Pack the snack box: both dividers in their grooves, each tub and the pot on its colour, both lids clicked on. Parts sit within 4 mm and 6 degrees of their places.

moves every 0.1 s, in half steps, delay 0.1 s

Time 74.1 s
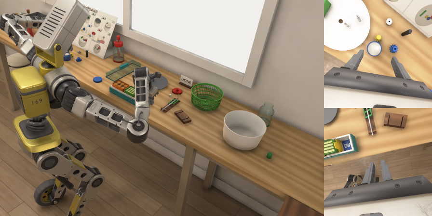C538 R502738571522593529580500440018e491714487 L355752725509594534597499475077e304682653

hold
L500500500
hold
L497508503
L496524509502500500500
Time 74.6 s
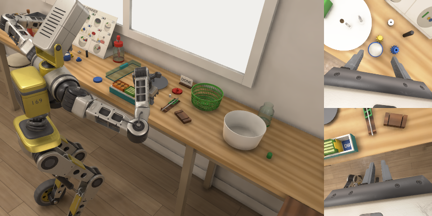C538 R502738571522593529580500440018e491714487 L355752725509594534597499475077e304682654

L494536515502500500496
L496538517
L498536516
L501532513
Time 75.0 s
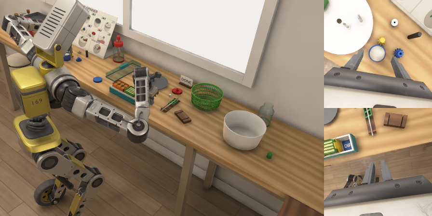C538 R502738571522593529580500440018e491714487 L354760729509593534597500476077e306684656

L501522506
L499508504502500500496
hold
L502500499500500500496
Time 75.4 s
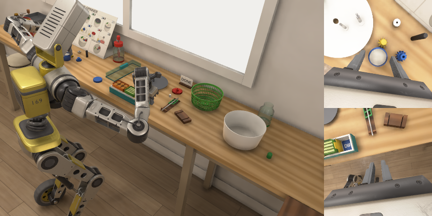C538 R502738571522593529580500440018e491714487 L354764730509593535597500475069e307687658

hold
L500500500500500500496
hold
L500500500500500500496
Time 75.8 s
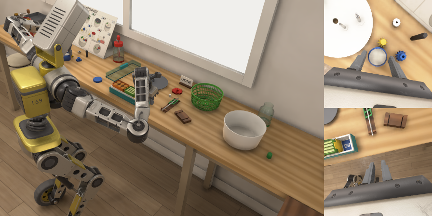C538 R502738571522593529580500440018e491714487 L354764730509593535597500475061e307687658

hold
L500500500500500500496
hold
L500500500500500500496
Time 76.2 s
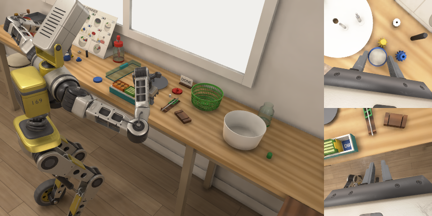C538 R502738571522593529580500440018e491714487 L354764730509593535597500475053e307687658

hold
L500500500500500500496
hold
L500500500500500500496
hold
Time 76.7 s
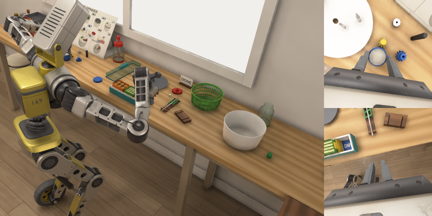C538 R502738571522593529580500440018e491714487 L354764730509593535597500475048e307687658

L500500500500500500506
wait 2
L500478500
L502456499
L513436491500506500500
L526426478500514500500
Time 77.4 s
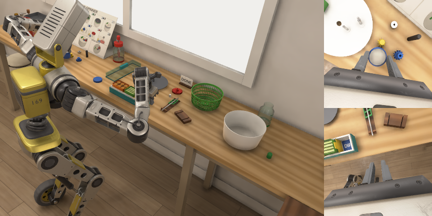C538 R502738571522593529580500440018e491714487 L354757730509593535597500475048e306685657

L549440459500524500500
L570464441500532500500e493502494
L580480433500534500500
L582484434498534500500
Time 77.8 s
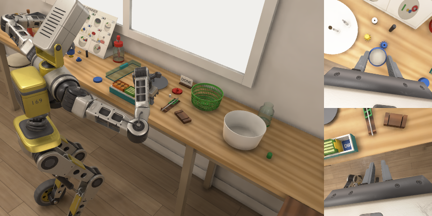C538 R502738571522593529580500440018e491714487 L367746719516593533590501456048e305683654

L583488432498534500500
L583490432500534498500
L583492430500536498500
L583494430498536500500
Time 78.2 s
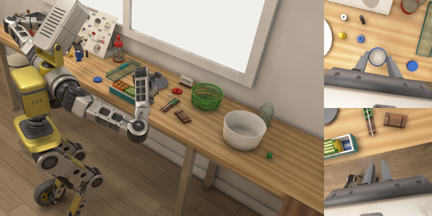C538 R502738571522593529580500440018e491714487 L385743704524593528575500434048e307686657

L581494431500534500500
L581494431500534500500
L581496429500534500500
L581496429498534500500
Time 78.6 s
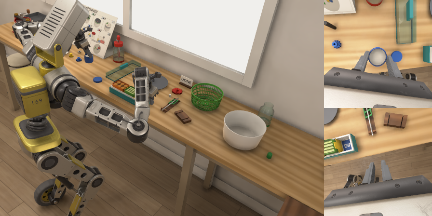C538 R502738570522593529580500440018e491714487 L403742689530593520555500416048e315697665

L581496429498534500500
L581496431500534498500e588556528
L581498429500534498500e589546522
L581498429500534500500e595540517
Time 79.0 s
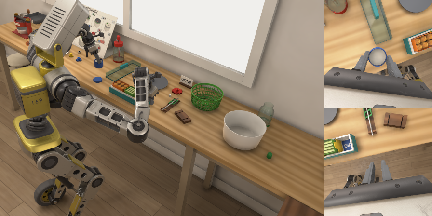C538 R502738571522593529580500440018e491713487 L422741673534593511531500405048e332711673

L581500429500534500500
L579498429500534498500
L579498429500534498500
L579498431500534500500
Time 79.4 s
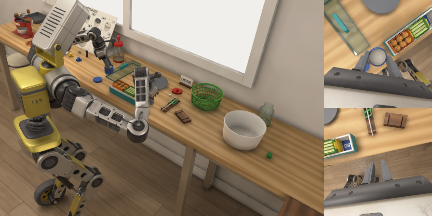C538 R502738571522593529580500440018e491713487 L440741657537593502505500400048e354719675

L579498429498534500500
L579498429498534500500
L579500431500534498500
L579500431500534498500
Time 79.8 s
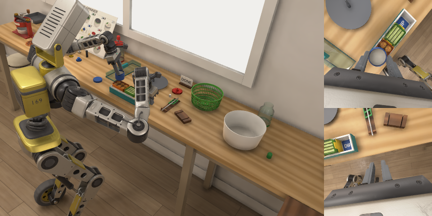C538 R502738571522593529580500440018e491713487 L458741642535593492478500402048e376721672

L577500428500534498500
L577502428500534500500
L574504434500532500500
L569506439499530498500
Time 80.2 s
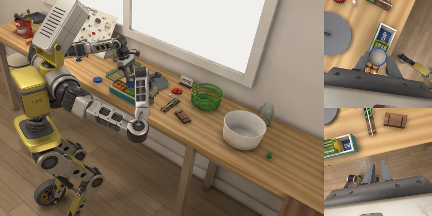C538 R502738571522593529580500440018e491713487 L475742626532593483454500411048e396720663

L553508453499522498500
L534510469500514498500
L515506487500508498500
hold
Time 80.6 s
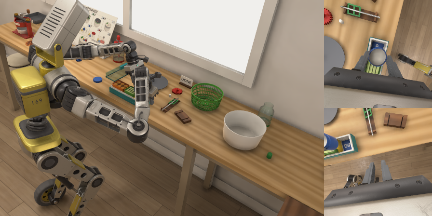C538 R502738571522593529580500440018e491713487 L486744617530593479440501420048e407718655

hold
L500500500
L502502499
L513508491500500502500
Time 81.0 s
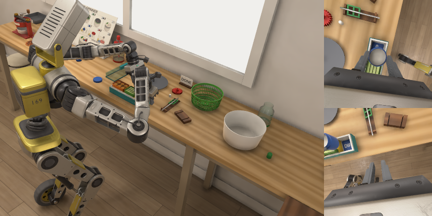C538 R502738571522593529580500440018e491713487 L486744617530593478440501420048e407718655

L521518482
L521534482
L513550489
L505552495500500500500
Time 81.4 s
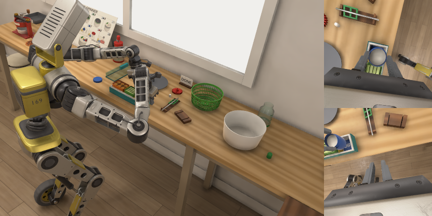C538 R502738570522593529580500440018e491713487 L490749614529593478440500420048e410719652

L500548498
L500536500
L500524502
L500512502
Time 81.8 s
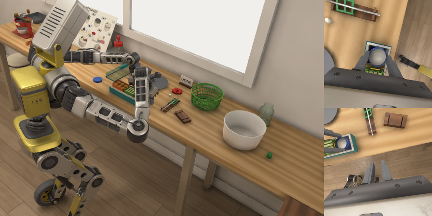C538 R502738571522593529580500440018e491713487 L490759613529593478440500420048e409724650

L500504500
hold
hold
L500502500500500500520
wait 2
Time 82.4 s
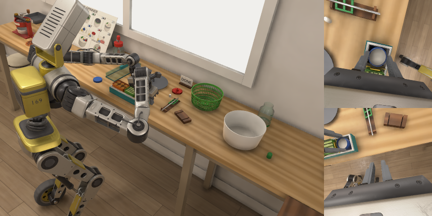C538 R502738571522593529580500440018e491713487 L490760614529593478440500420053e408725650

hold
L500490500
L498472501
L480466514500494502500
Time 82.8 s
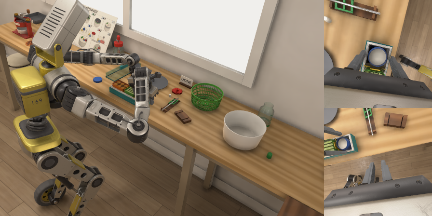C538 R502738571522593529580500440018e491713487 L490759614529593478440500420068e409724651

L452476536501488502500e463506534
L431486553502486500503
L421496561500484500500
L416500564500482502504
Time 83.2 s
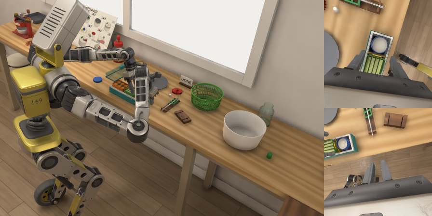C538 R502738571522593529580500440018e491713487 L481754620530594481446500416071e401725657

L414504563499482504500
L414502563500482502503
L414502563500482502500
L414502563501482502503
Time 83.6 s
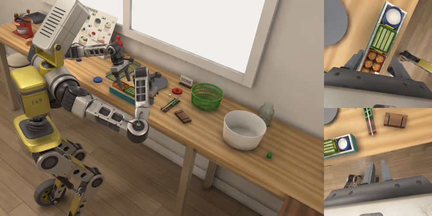C538 R502738571522593529580500440018e491713487 L462754634532594485458500409078e381726668

L416502564501482502500
L416502564500482502503
L414502563500484502500
L414502563500484502500
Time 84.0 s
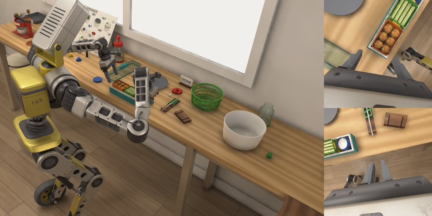C538 R502738571522593529580500440018e491713487 L443754648532594490472500404084e359724674

L417502562500482502500
L419504560501482502500
L422512559501484502500
L439522547500486502500
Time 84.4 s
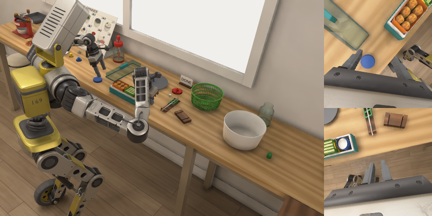C538 R502738571522593529580500440018e491713487 L424755662532594495485500401084e335716673

L465530526500490502500
L485526511500494500500
L495514503
hold
